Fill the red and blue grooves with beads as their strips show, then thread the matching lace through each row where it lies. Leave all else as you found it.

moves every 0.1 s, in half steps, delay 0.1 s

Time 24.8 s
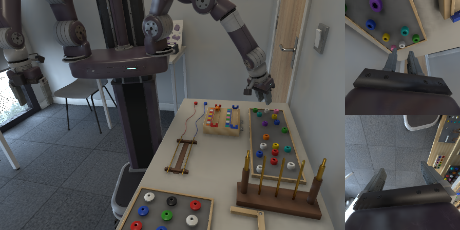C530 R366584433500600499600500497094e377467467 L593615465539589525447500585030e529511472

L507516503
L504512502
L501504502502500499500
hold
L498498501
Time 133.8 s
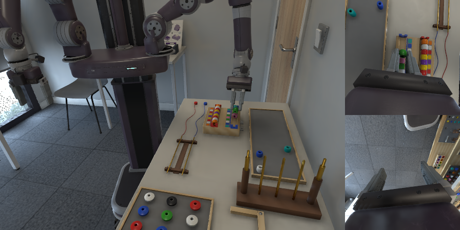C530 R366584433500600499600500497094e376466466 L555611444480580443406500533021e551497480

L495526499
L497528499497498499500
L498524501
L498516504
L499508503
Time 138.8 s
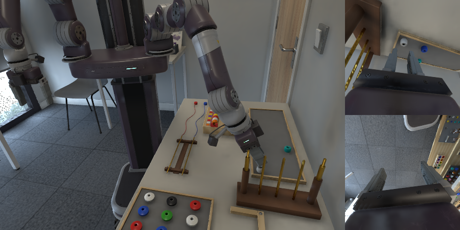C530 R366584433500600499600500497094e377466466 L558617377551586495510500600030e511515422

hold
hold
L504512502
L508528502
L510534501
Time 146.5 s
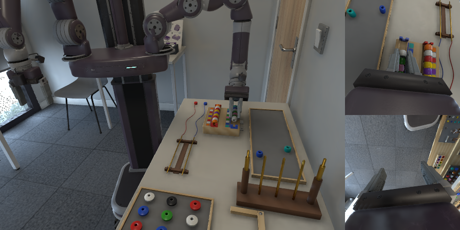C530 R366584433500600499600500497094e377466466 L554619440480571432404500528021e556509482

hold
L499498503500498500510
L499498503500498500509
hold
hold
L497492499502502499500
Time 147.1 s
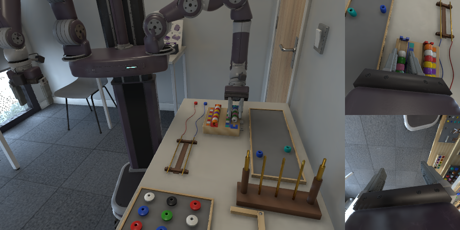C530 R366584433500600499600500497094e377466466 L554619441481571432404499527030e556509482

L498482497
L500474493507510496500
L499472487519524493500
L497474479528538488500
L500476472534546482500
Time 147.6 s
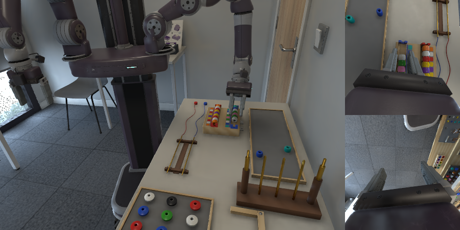C530 R366584433500600499600500497094e377466466 L554613438476578442408500539030e554503478

L503480466536550478500
L504484460536552474500
L507486456533552469500
L504490453529552466500
L504494453526550466500
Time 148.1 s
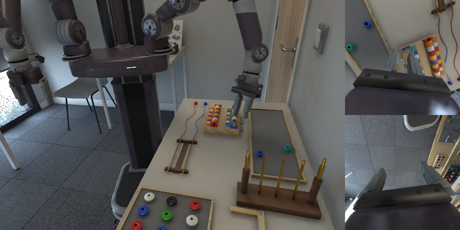C530 R366584433500600499600500497094e377466466 L555609428479596482436500577030e541493458

L504498453524552462500
L506500455519550461500
L507502454514548461500
L507504456510546462500
L507506456504542465500
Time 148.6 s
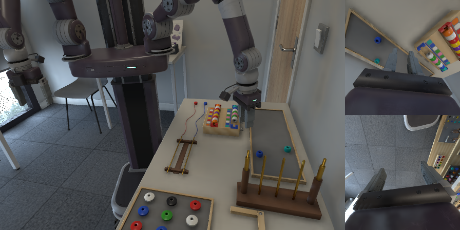C530 R366584433500600499600500497094e377466466 L557610414512599503478500598030e528493441

L507508456503538466500
L508510458500536469500
L509512460499534471500
L510514462497532472500
L508516467496526477500
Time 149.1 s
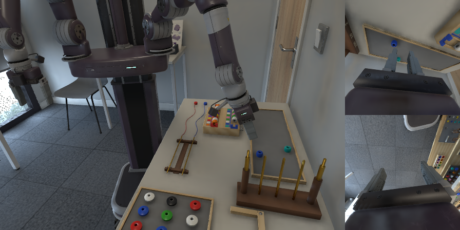C530 R366584433500600499600500497094e377466467 L559613401540592495513500599030e519498433

L507514477496520481500
L506514487497514488500
L505512492498508492500
L505510497498504497500
L503506501
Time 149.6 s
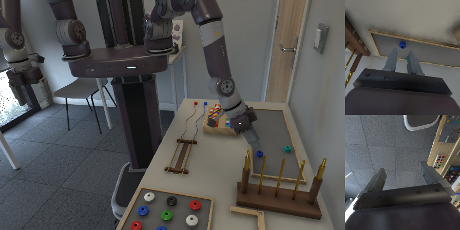C530 R366584433500600499600500497094e377466467 L560617396550586486527500596030e517505430

hold
hold
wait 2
L504514500
L511530498
L511536498
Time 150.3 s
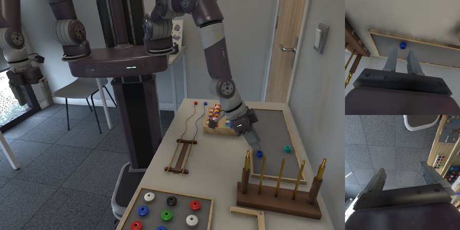C530 R365584433500600499600500497094e377466467 L561619395550586486527500596030e518507429

L509532499
L504522500
L503512501
L501506502
L501500502500500500488
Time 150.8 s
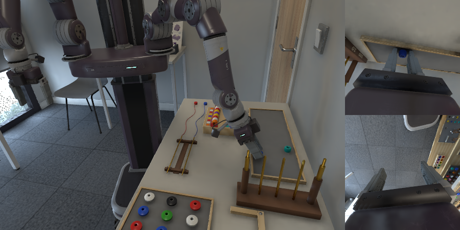C530 R366584433500600499600500497094e377466467 L563627395550586486527500596030e520515428

hold
hold
hold
L498496501
L498484504501498502500
L496472509500494504500
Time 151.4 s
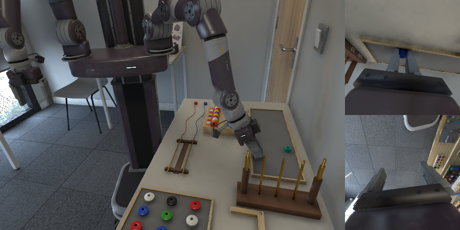C530 R366584433500600499600500497094e377466467 L564627395549586486527500596021e520515428

L496466516502486511500
L493466523503478517500
L491468531504474523500
L489468537504470526500
L486472543501464529500
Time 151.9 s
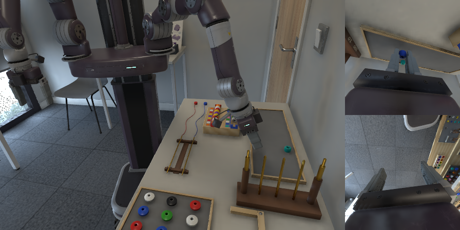C530 R366584433500600499600500497094e377466467 L562619399540591495512500599021e521506430

L486474546500460535500
L484478547498456539500
L483480545492452542500
L484482547486448543500
L484484547483446545500
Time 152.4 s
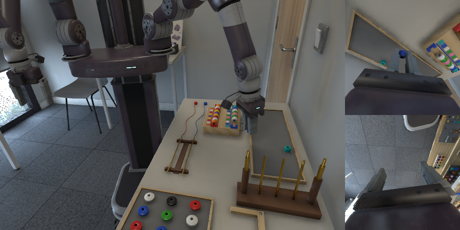C530 R366584433500600499600500497094e377466467 L559613411509600502474500597021e529498439

L483486550477444544500
L483488550474444541500
L483490550469444537500
L484492547465444535500
L485496544462444530500
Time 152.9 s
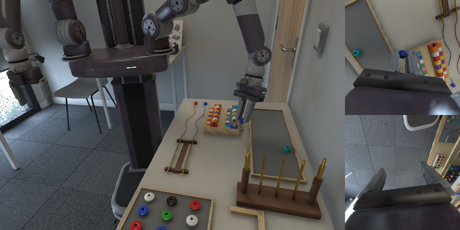C530 R366584433500600499600500497094e377466466 L555610423476594476430500571021e541495456

L487498540462446525500
L490502534465452519500
L493508527468460512500
L495520519481476507500
L498528513492490502500
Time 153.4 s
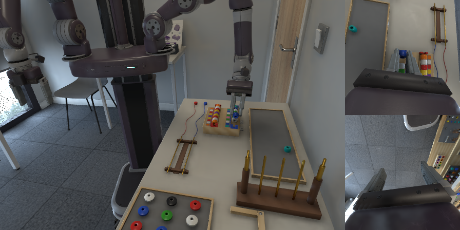C530 R366584433500600499600500497094e377466466 L552611434478573436405500532021e552501475

L497530507
L498526504
L499518503
L499508503
L499502505
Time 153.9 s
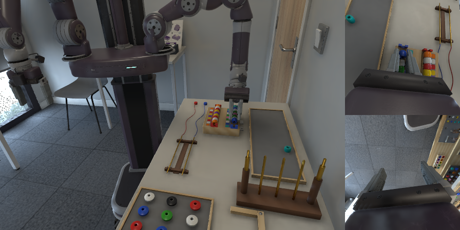C530 R366584433500600499600500497094e377466466 L552618435480571432404499528021e555509477

L500500507
hold
L499498505
L499498505
hold
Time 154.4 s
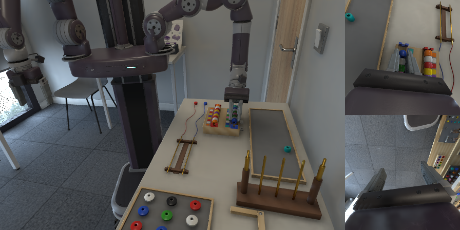C530 R366584433500600499600500497094e377466466 L552619436480571432404500527021e555509478

hold
L499498503500500500510
L499498503500500500509
hold
hold
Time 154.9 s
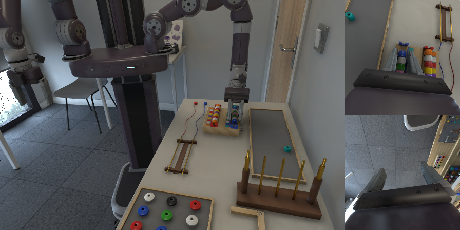C530 R366584433500600499600500497094e377466466 L553619437480571432404499527030e555510479

L497496499
L499484498502500499500
L501472497503502498500
L507462491515512493500
L511460484527520491500
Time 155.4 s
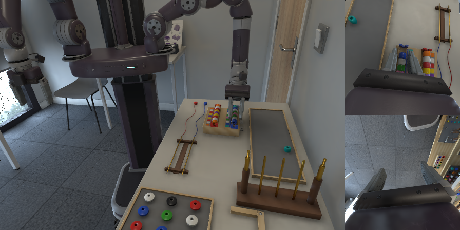C530 R366584433500600499600500497094e377466466 L553615436480573434404500529030e554506478

L521462469537526487500
L529466459539528484500
L538472454537528480500
L540480450534526479500
L544490448533524478500
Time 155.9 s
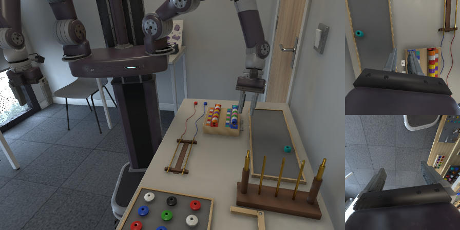C530 R366584433500600499600500497094e377466466 L561606426480592467414500551030e544493463

L546496444532526476500
L548500443535528472500
L550506444538532466500
L547514446538534459500
L545518450536536455500
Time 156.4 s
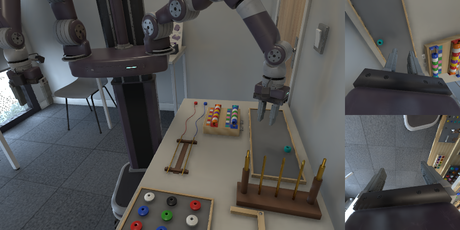C530 R366584433500600499600500497094e377466466 L574607410502600502431500573030e537500445

L542522456535538453500
L539528460530536452500
L531532470521528462500
L524532481514520473500
L516528492507512484500
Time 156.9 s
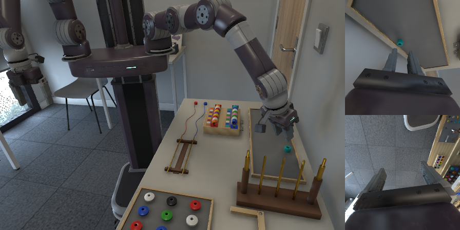C530 R366584433500600499600500497094e377466467 L584614398542588521456500590030e528518431

L507522500503504493500
L501512506
L500504504
L499500503
hold
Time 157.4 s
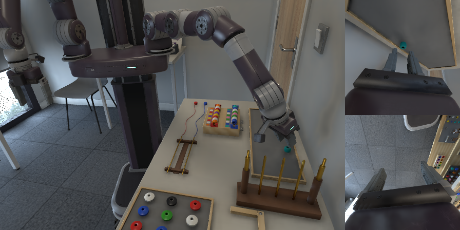C530 R366584433500600499600500497094e377466467 L587618397547586521459500591030e528525429

hold
L498498504
hold
L500506504
L503520505
L506530506
L506532506
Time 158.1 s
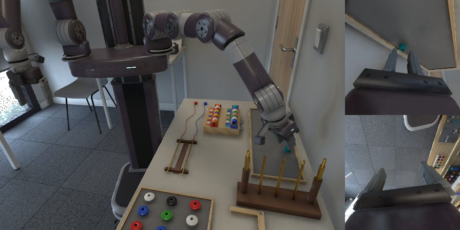C530 R366584433500600499600500497094e377466467 L587621398547586521459500591030e528528429

L505526504
L504516502
L502508503
L499502503
L497498502500500500488
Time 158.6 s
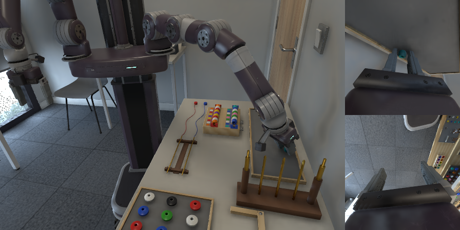C530 R366584433500600499600500497094e377466467 L589627398547586521459500591030e529535430

L498498501
hold
hold
L498490504498500501500
L494478506498498504500
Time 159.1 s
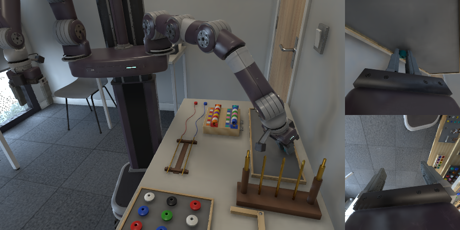C530 R366584433500600499600500497094e377466467 L588627398546586522459500591021e529535430

L489468509493492511500
L483464515487482524500
L473462525479472536500
L461462535471464545500
L451462543466462548500
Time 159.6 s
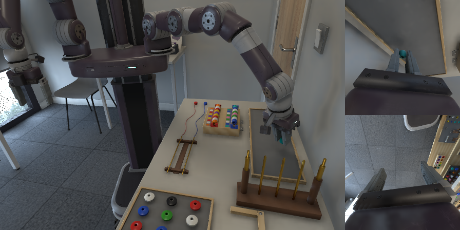C530 R366584433500600499600500497094e377466467 L584619402525596516445501583021e533523433

L445464549464462545500
L440468552462464541500
L437474554460466538500
L437478554461468533500
L439482553464470529500
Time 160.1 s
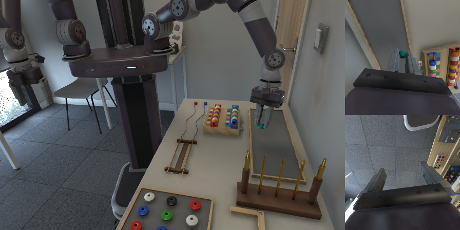C530 R366584433500600499600500497094e377466466 L569611415488598482421501561021e541502449

L442488551464472526500
L445492549462472523500
L451498543462472518500
L461502535463474515500
L473504525468478512500
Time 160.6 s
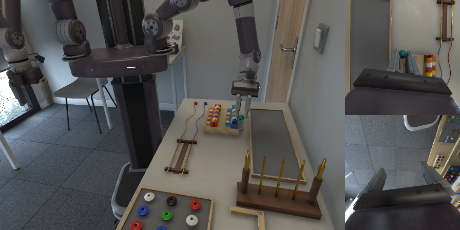C530 R366584433500600499600500497094e377466466 L555610428479582447407500538021e546497466

L481508519476482510500
L485512514484488505500
L491516508
L496516505498500501500
L498510504
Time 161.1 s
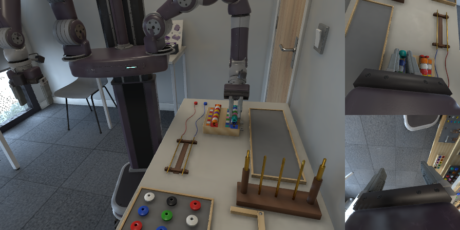C530 R366584433500600499600500497094e377466466 L551613432481571432404500527021e551504475

L499504503
L498500501
hold
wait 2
L500500500
L499502498
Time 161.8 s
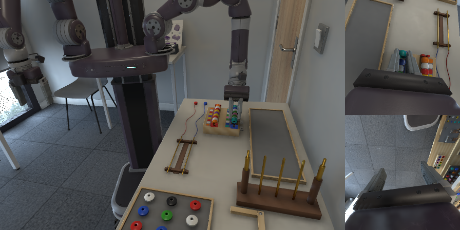C530 R366584433500600499600500497094e377466466 L551615432481571432404500527021e552506475

L497502499
L497502499
L498506501
L499508503
L499510503
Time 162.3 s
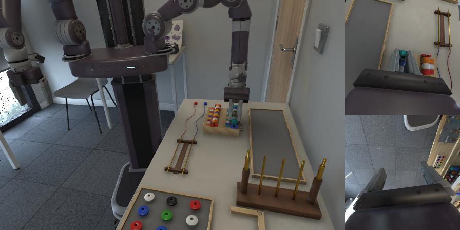C530 R366584433500600499600500497094e377466466 L551616432481571432404500527021e552507474

L499510503
L499506503
L498502504
L498500504
hold
L499500503
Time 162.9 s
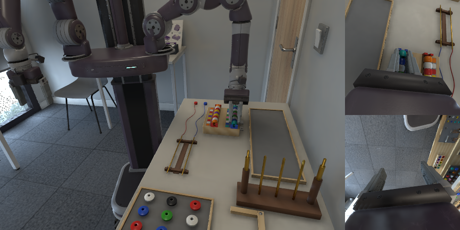C530 R366584433500600499600500497094e377466466 L551618432481571432404500527021e553509475

hold
hold
hold
L498498501500500500509
hold
hold
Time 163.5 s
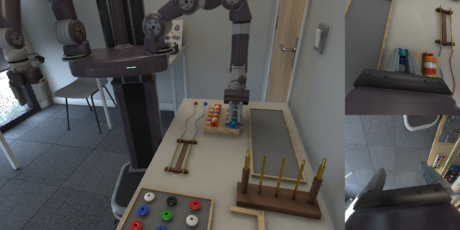C530 R366584433500600499600500497094e377466466 L551619432481571432404500527030e553510475

hold
L498492501
L497478502
L487462501506500499500
L469448500514500496500
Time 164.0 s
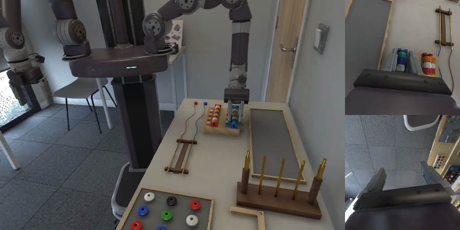C530 R366584433500600499600500497094e377466466 L551617432481571432404500527030e553508475

L447448497524502493492
L421458496533502489500
L403476493538502489500
L395498496536502490500
L400520497534500491500
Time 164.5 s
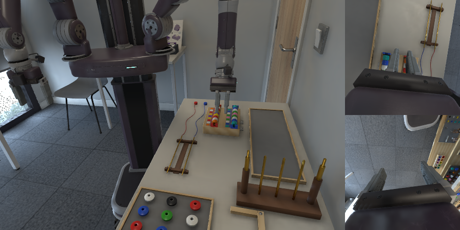C530 R366584433500600499600500497094e377466466 L535606431487586451404501527022e536488464

L407536497533500492500
L426544498528502492500
L452546501524502493500
L472540503516500495500
L488526503
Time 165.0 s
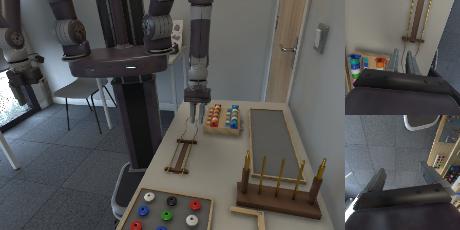C530 R365584433500600499600500497094e377466466 L514616430494597477404500528022e516490445

L497512502
L499504503500500500500
hold
hold
L500498500
hold
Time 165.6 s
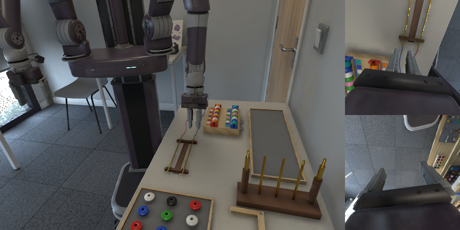C530 R365584433500600499600500497094e377466466 L512620430495598480404500528022e514494443

hold
hold
L498516492
L495534484500498500500
L497540483e505542474
L498536489e507538477
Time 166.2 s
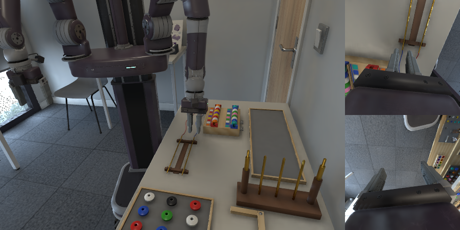C530 R365584433500600499600500497094e377466466 L511625428495598480404500527022e514498440

L499526494
L498516501
L499506503
L499502503
hold
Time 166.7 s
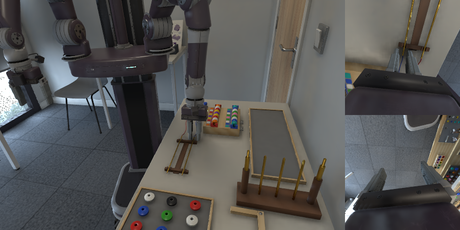C530 R365584433500600499600500497094e377466466 L511630426495598480404500527022e515505437

hold
L500498500498500501478
hold
L499498503500500500500
hold
